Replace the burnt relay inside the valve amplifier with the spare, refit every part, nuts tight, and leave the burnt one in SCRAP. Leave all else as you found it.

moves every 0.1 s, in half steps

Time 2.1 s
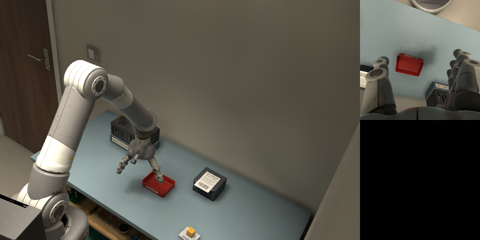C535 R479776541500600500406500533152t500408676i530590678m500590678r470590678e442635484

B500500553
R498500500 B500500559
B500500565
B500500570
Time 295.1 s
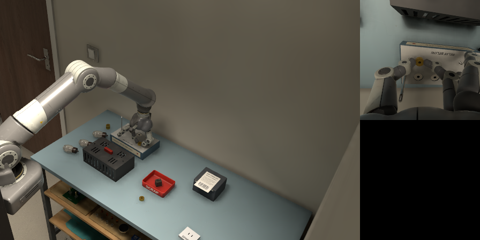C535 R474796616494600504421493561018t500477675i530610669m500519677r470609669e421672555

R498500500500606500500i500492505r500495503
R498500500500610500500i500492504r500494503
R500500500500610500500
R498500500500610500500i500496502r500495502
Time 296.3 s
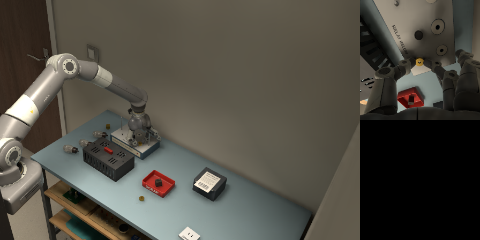C535 R474796616506600504585493553018t500477675i530595676m500519677r470595676e399673570

R500500500500496500500t500506498m500491497
R500498500500488500500t500502499m500497499
R500498500500462500500t500499500m500501500
R500498500500434500500t500498500m500502500
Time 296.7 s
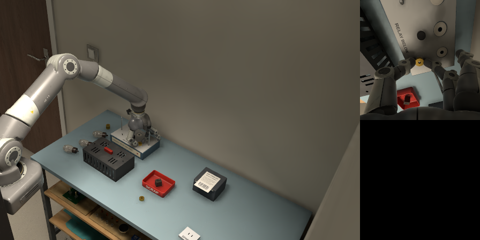C535 R474796616506600505576493564019t500477675i530595676m500519677r470595676e401672569

R500500500500412500500t500497500m500503500
R502500500500398500500t500497500m500503500
R502500500500394500500
R502500500500392500500t500498500e540500473
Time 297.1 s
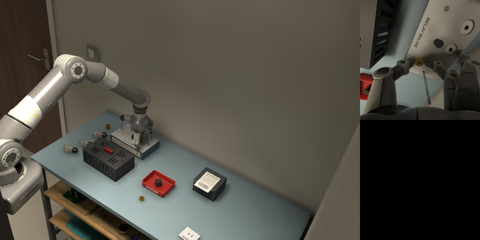C535 R474796616501600507513493599026t500474675i530595676m500523677r470595676e410669562

R500500500500392500500
R498502500500392502500i500512494m500502500r500512494
R502500498500392500500i500515492r500515492
R502502498500394500500i500517490m500502500r500517490
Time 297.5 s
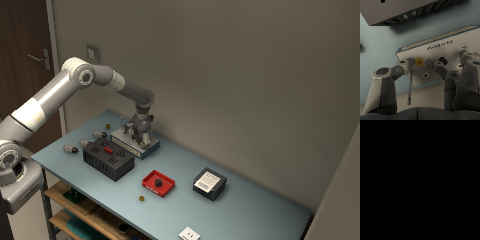C535 R474796616496600505435493576028t500473675i530604672m500524678r470605671e418671556

R500502500500408500500t500500501i500514491r500514491
R500502502500426500500t500499501i500512491r500512492
R500502502500458500500
R500502500i500504497
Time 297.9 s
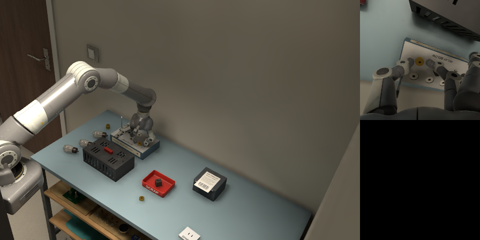C535 R474796616494600502405493531029t500473675i530619661m500525678r470621661e423673553

Rr500502498
Rr500503497
Rt500503501i500503497m500497501r500505495
Rt500504500m500496500r500505495
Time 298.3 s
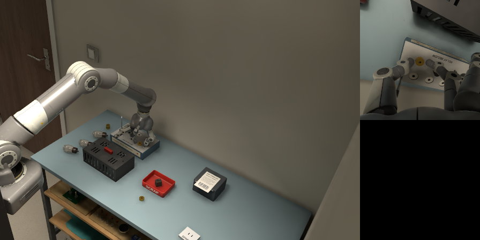C535 R474796616494600502405494530027t500474676i530622659m500524678r470620662e423673553

Rt500504500m500496500
R498502502500500502500t500502499i500501499m500497499
Rt500505499i500497503m500493498r500503497
Rt500508498i500494505m500488496r500499501
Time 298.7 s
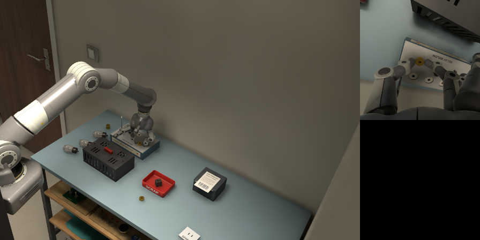C535 R474796616493600502405493530020t500477675i530623659m500520677r470618662e423673553

R498502500500506500500t500509497i500492506m500486495r500496503
R498502500500534500500t500509497i500492506r500494504
R498502500500564500500t500509497i500492506r500494504
R498502500500590500500i500492505r500497502e473490519
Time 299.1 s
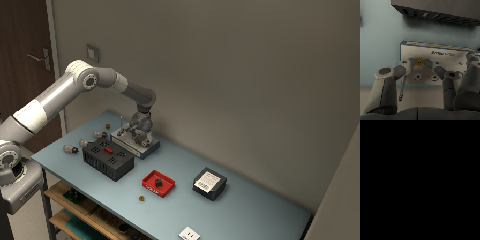C535 R474796616495600504420493560018t500478675i530613666m500519677r470607671e421672554

R498502500500604500500i500492505
R498502500500610500500i500492505r500502498
R498502500500612500500i500492505
R498500500500610500500i500492504r500503498
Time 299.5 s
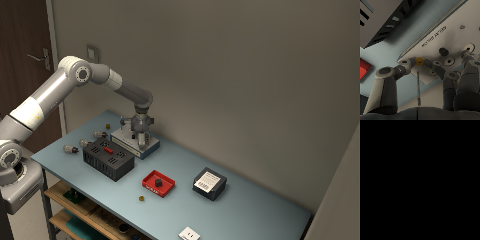C535 R474796616499600506491494599018t500478675i530603672m500519677r470603673e414670559

R498500500502610500500i500492504e455500532
R498502502502610500500i500493503
R498502502500608500500
R500502502500596500500
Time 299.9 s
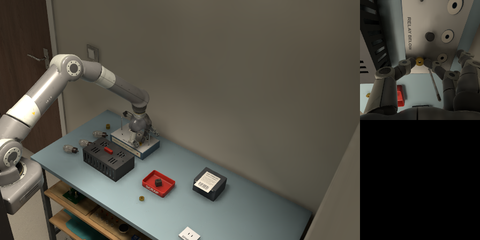C535 R474796616504600505567493574018t500478675i530595675m500519677r470605672e404671567

R500500502500576500500
R500500502500542500500
R500500502500514500500
hold
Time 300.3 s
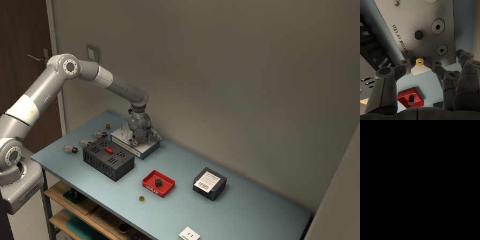C535 R474796616505600504585494553018t500478675i530595676m500519677r470605672e400673570

hold
R500500502500496498500t500507498m500491497r500502498
R500498502500486498500t500502499m500497499r500501499
R500498502500462500500t500499500m500501500r500501500
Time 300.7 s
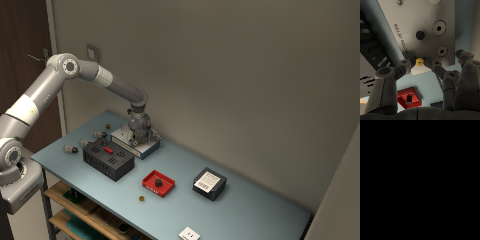C535 R474796616506600504580493560019t500477675i530595676m500519677r470602674e400672570

R500500500500436500500t500498500m500502500
R502500498500412500500t500497500m500504500
R502500498500398500500t500497500e540490469
R502500500500392500500i500502499m500503500
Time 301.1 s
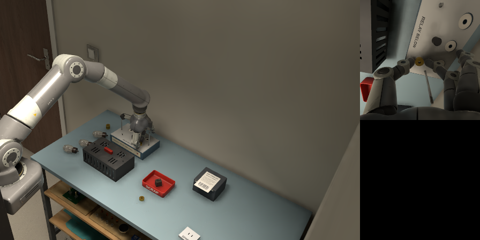C535 R474796616502600507523493597025t500474675i530595676m500523677r470605672e407670564

R500500500500392500500t500498500r500502499
R500500500500392502500
R500500498500392502500
R502502500500392500500i500510495m500501500r500506496
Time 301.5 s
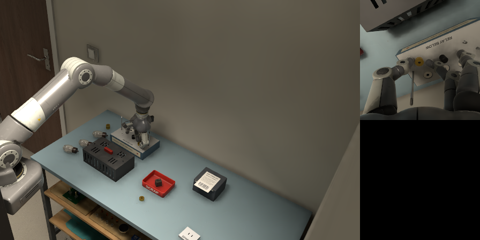C535 R474796616496600505443493582028t500473675i530597675m500524677r470607671e417670557

R500502500500394500500i500514492r500508494e526512485
R500502500500408500500i500513493r500508494
R500502500500426500500i500509495r500507495
R500502500500458502500i500506497
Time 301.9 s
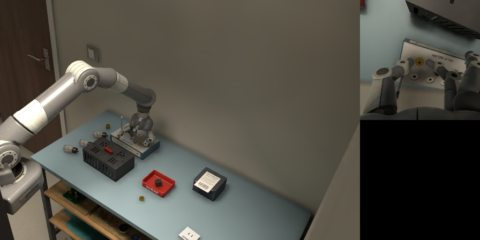C535 R474796616494600502405493532028t500473675i530613666m500525677r470613666e422672554

hold
Rt500499501
hold
Rt500502501i500510492m500498501r500509492
Rt500504501m500497501
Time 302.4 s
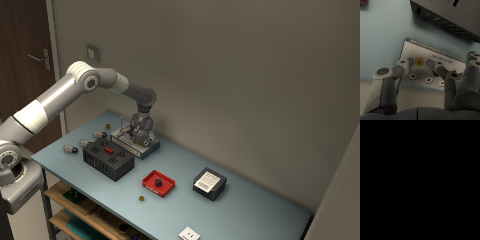C535 R474796616493600502405493530028t500473676i530617663m500525677r470617664e422673554

Rt500505500m500496500
Rt500502499m500498499
Rt500505498i500499500m500493498r500503498
Rt500508497i500496504m500489496r500499501
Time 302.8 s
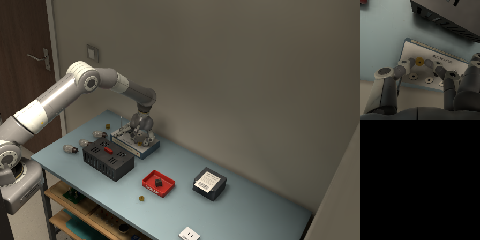C535 R474796616493600502405493530021t500476676i530623658m500521677r470622660e422673554

R498502502500506500500t500510497i500492507m500486495r500494505
R498502500500532500500i500492506r500492506
R498502500502564500500i500492506m500488496r500491507
R498500500502590500500i500493505r500492505
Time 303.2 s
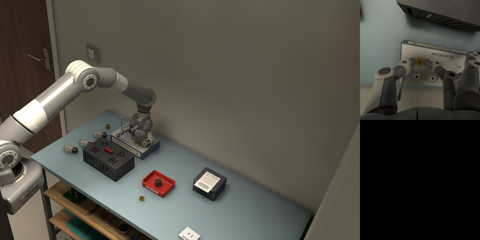C535 R474796616494600504415493553018t500477675i530613666m500519677r470614666e421672555

R498502500500606500500i500492505r500492505
R500502502500610500500r500493504
R498502502500610500500i500495503r500492505
R498502500500610502500i500495503r500492504e455498532
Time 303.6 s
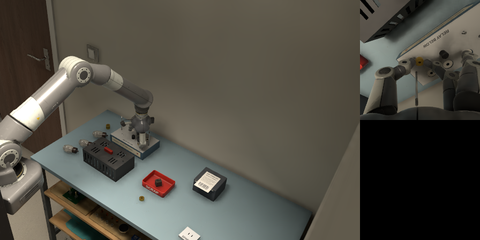C535 R474796616499600507481493598018t500477675i530605671m500519677r470605672e414669559

R500502502500610500500
R500502502500610500500
R498502502500608500500i500498501r500496502
R500502502500596500500
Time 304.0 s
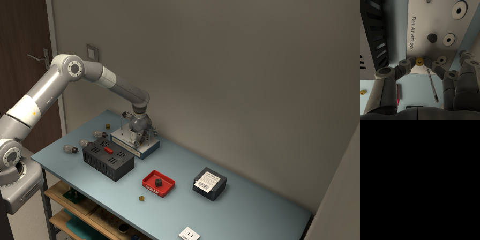C535 R474796616504600505560493580018t500477675i530602674m500519677r470598675e404671567

R500500502500576498500
R500500502500542498500i500498501r500498501
R500502500500514500500
hold
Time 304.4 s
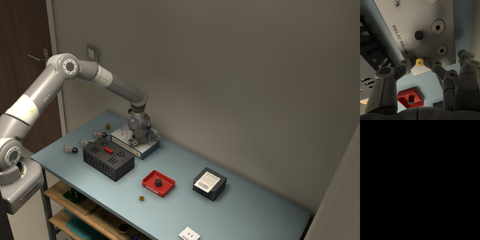C535 R474796616506600504585493553018t500477675i530600675m500519677r470595676e400673570

hold
R500500500500494500500t500504499m500494498
R500498500500486500500t500499500m500499500
R500498500500462500500t500498500m500501500
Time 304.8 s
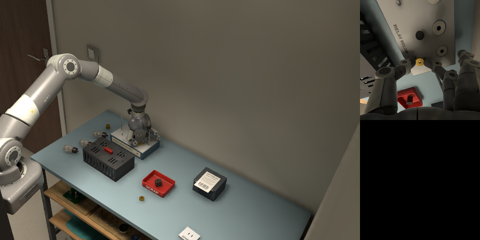C535 R474796616505600504582493557019t500477676i530599675m500519677r470595676e400672569

R500500500500436500500t500497500m500503500
R502500500500414500500t500497500m500504500
R502500500500398500500m500503500e538490471
R500500498500392500500i500504498r500504498
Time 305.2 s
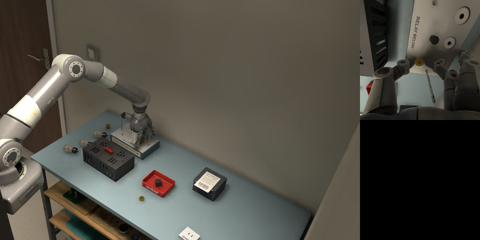C535 R474796616502600506533493594026t500474676i530599675m500523677r470595676e407670564

R500500500502392500500i500506496m500501500r500507496
R502500500502392500500t500499500
R502502498500392500500i500503498r500504498
R500502500500392500500t500499500
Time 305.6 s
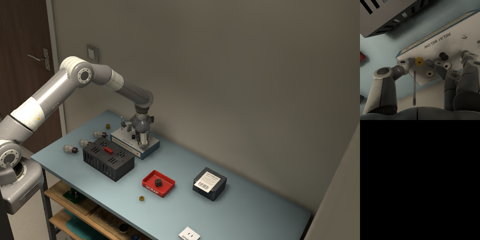C535 R474796616497600506452493588027t500473675i530605671m500524677r470601673e417670557

R500502500500396502500e528516486
R502502500500408500500
R500502500500426500500i500506496m500501500r500507496
R500502502500458500500
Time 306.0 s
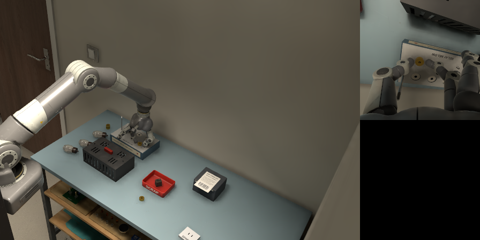C535 R474796616494600503407493536027t500473675i530606670m500524677r470604672e422672554

hold
R500502500t500498500
Rt500498501
Rt500502501i500514489m500497501r500516488
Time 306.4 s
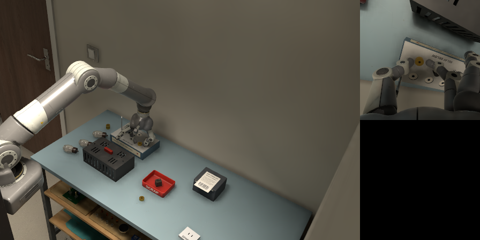C535 R474796616494600502405493530028t500473675i530611667m500525677r470609669e422673554

R500502500500500502500t500503501
Rt500504500m500496500
Rt500501500
R498502500t500505499i500498502m500492498r500499500
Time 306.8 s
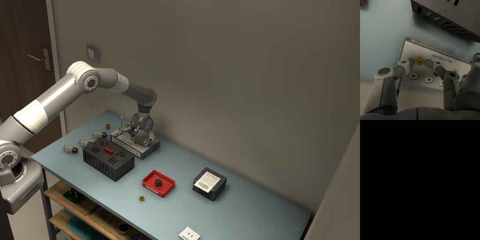C535 R474796616493600502405493530023t500475676i530624657m500522678r470624658e423673554

Rt500509497i500494505m500486495r500495504
R498502500500506500500t500512496i500493506m500483493r500493506
R500502500500534500500i500492506m500485494r500492506
R500502500500564500500t500511496i500492506m500485494r500492506
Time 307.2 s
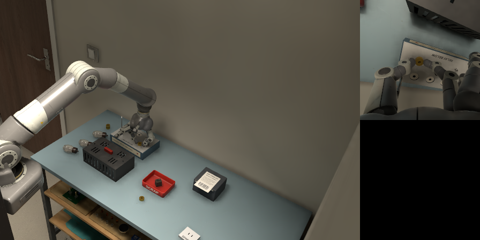C535 R474796616494600503409493540018t500477675i530617663m500518677r470617663e422672554

R498502500500588500500i500492506r500492506
R498502500500604500500i500492505r500492505
R498502500500610500500i500492505r500492505
R498502500500610500500i500492505r500492505
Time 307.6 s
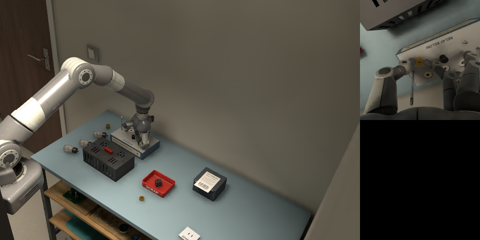C535 R474796616497600506461493592018t500477675i530607670m500518677r470607670e416670558

R498502500500610500500i500492505r500492505
R498502500500610500500i500492504r500493504e453502534
R498500500500608500500
R498500502500606500500
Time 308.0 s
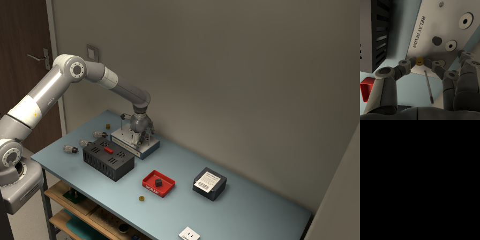C535 R474796616503600506543493590018t500477675i530598675m500519677r470599675e407670565

R498502502500594500500i500497501
R498500502500576500500
R500500502500544500500
hold
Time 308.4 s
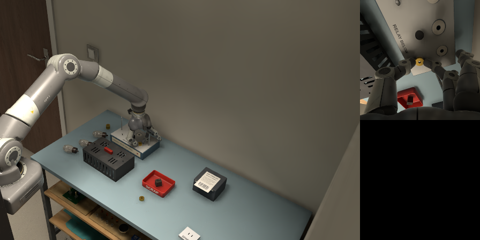C535 R474796616506600504584493553018t500477675i530595676m500518677r470598675e400673570

hold
R500500502500494500500t500508498m500488496r500499500
R500498502500488500500t500503499m500496499
R500498500500462500500t500499500m500501500r500501500
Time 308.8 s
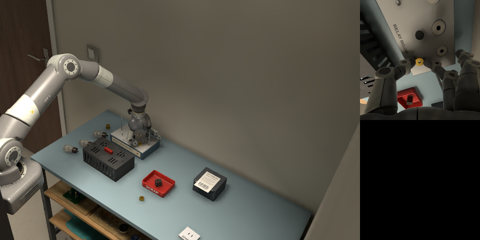C535 R474796616505600504582493557019t500477675i530595676m500519677r470597675e401672569

R500500500500434500500t500498500m500502500r500501500
R500500500500412500500t500497500m500503500e532488474
R502500500500400500500
R500500498500394500500i500507497m500504500r500506497
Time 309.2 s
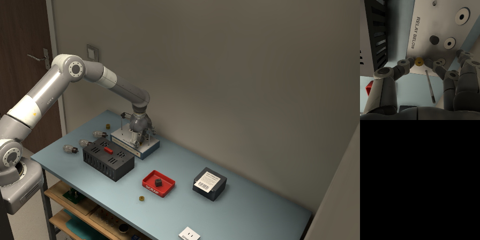C535 R474796616502600506533493594024t500474675i530595676m500522677r470599675e407670564

R500500498500392500500i500511494r500510494
R502500500500392500500t500499500
R502502500500392500500
R502502500500392500500i500504498r500504498e533512480
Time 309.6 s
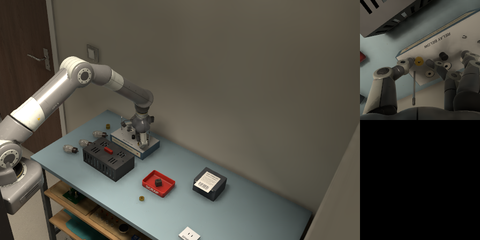C535 R474796616497600506452493588028t500473675i530605670m500525677r470608670e417670557

R500502500500394502500
R500502500500408502500i500503498r500502499
R500502500500426500500i500504498r500503498
R500502500500458500500r500504497
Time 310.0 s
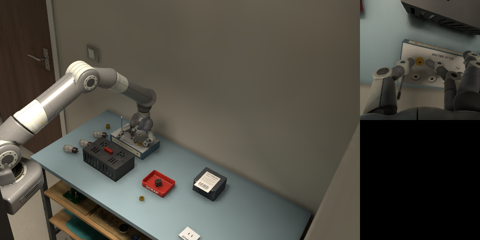C535 R474796616494600502407493536028t500473675i530609668m500525677r470612668e422673554

Rt500499500i500502499r500504497
hold
Rr500502498
Rt500502501i500513489m500497501r500510491
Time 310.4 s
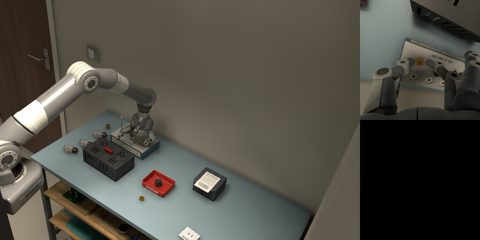C535 R474796616494600502405493531028t500473675i530611667m500525677r470615665e423673554

Rt500503501
Rt500503501m500496501
Rt500501500i500504497m500498500r500507494
Rt500504499i500500501m500493498r500504496
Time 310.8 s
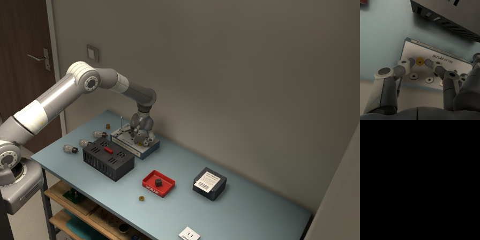C535 R474796616494600502405494531023t500475676i530624657m500522679r470620661e423673554

Rt500508497i500497503m500487495r500499500
R498502500500504500500t500512496i500493506m500482493r500495504
R500502500502532500500i500493506r500494505
R500500500502564502500i500492506r500495503
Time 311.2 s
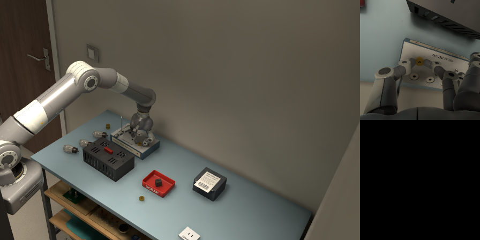C535 R474796616494600503409493540017t500478675i530619662m500518677r470613667e422672554

R498500500500590502500i500492506r500496503
R498502500500604500500i500492506
R498502500500608500500i500492505e460490527
R498500500500608500500i500492505r500500499
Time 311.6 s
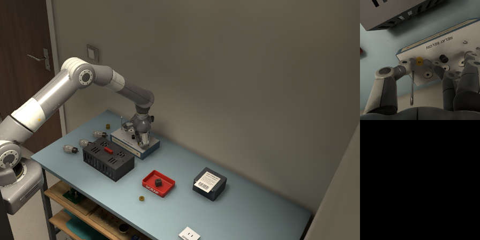C535 R474796616497600507461493592016t500478675i530609669m500518677r470609670e416670558

R498502500500610500500i500493504r500499500
R498502500500610500500i500492504r500499501
R498500502500610500500r500494504
R500502502500606500500i500495503r500494503
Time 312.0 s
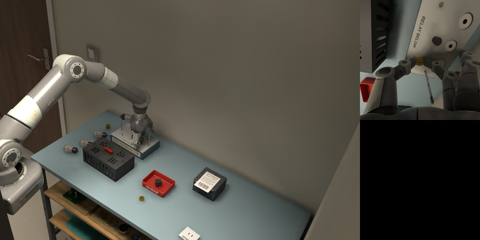C535 R474796616503600507543493590016t500478675i530600674m500518677r470607671e407670564

R500502502500594500500i500495502r500499501
R500500502500576500500r500499500
R500500502500544500500
Rr500502498
